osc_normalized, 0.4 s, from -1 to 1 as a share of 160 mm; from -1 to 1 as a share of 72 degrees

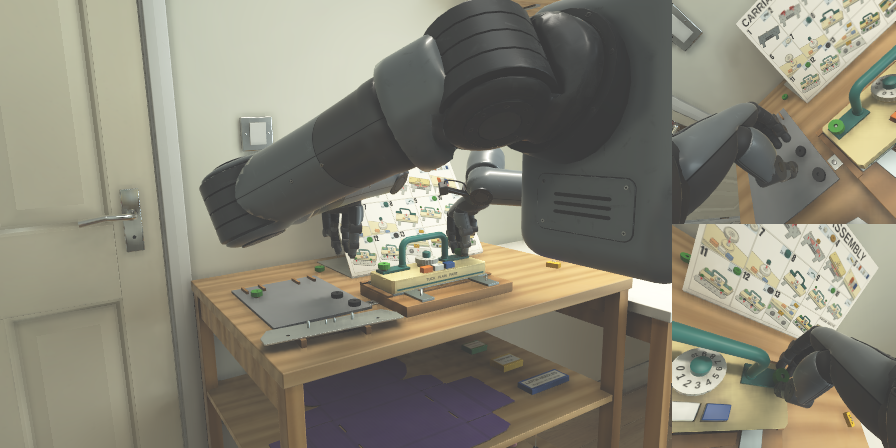R 636 -242 76, 0 0 -100, 93 -38 0, 16, tips 13 30 123, 25 63 124, 6 62 124, -14 43 57. L 635 53 120, 1 0 -100, -99 14 -1, 31, tips 17 -23 123, 26 -71 125, 6 -71 125, -13 -40 66. Base. Camera -252 546 356, 87 -46 -18, -47 -88 -4

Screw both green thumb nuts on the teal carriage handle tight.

[0.004, 0.000, -0.002, -0.002, 0.001, -0.099, 0.98, 0.006, 0.002, -0.001, 0.000, 0.000, 0.000, 0.000, 0.000, 0.000, 0.000, 0.000, 0.000, 0.000, 0.000, 0.000, 0.000, 0.000, 0.000, 0.35, 0.000, 0.000, 0.000, 0.000, 0.000, 0.000, 0.000, 0.000, 0.000, 0.000, 0.000, 0.000, 0.000, 0.000, 0.000]
